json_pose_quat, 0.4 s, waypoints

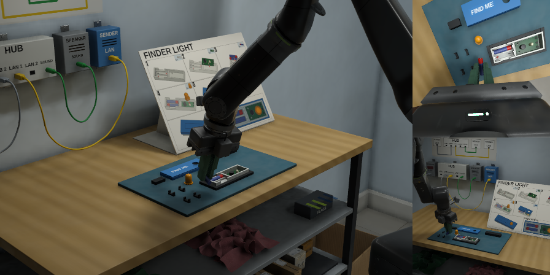R 563 253 55, 27 9 -96, 6 -100 -7, 9. Camera -533 878 602, 82 -47 -34, -50 -87 0
{"arm": {"position": [0.563, 0.253, 0.055], "rotation": [0.040, -0.989, -0.025, -0.140], "gripper": 0.009}}

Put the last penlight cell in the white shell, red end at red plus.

{"arm": {"position": [0.572, 0.232, 0.055], "rotation": [-0.006, -0.931, -0.340, -0.134], "gripper": 0.006}}
